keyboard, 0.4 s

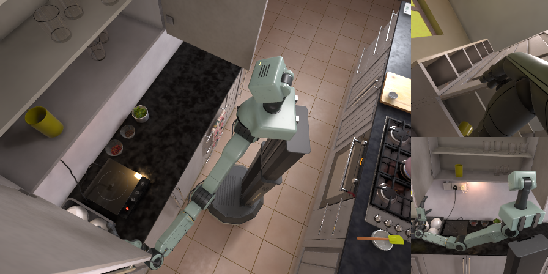R -405 988 52, -71 -18 68, -6 -95 -31, 115, tips 19 -13 147, 27 125 149, 5 126 150, -16 126 145. Camera 1577, 0 91 42, 100 0 0

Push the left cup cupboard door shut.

> d30 r40 s52 i13 e7 j1
